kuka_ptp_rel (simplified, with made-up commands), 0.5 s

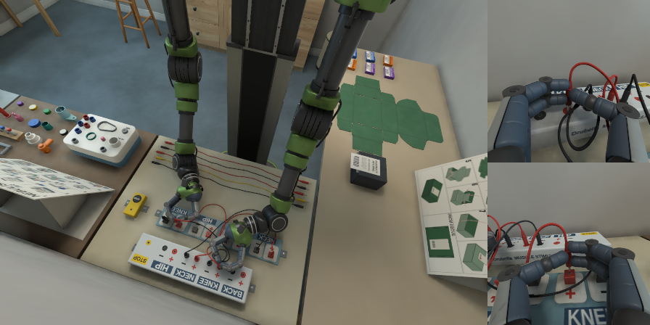R joints -12 -8 55 143 -51 -66, 505 -111 64, 100 -1 2, -1 -100 1, 0, tips 0 -9 126, 12 7 130, -12 8 130. L joints -4 8 39 119 -63 -53, 593 71 79, 96 -27 4, -27 -96 -4, 0, tips 0 9 126, 12 -8 130, -12 -8 130. Torso joints 758. Base. Camera 664 124 810, -52 -10 -85, -28 96 6

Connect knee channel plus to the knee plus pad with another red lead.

R: PTP_REL {A1 0.11, A2 1.79, A3 -3.90, A4 0.84, A5 -1.70, A6 -1.47}
L: PTP_REL {A1 0.09, A2 3.20, A3 -7.08, A4 1.52, A5 -1.95, A6 -3.65}
L: GRIP(0.4)
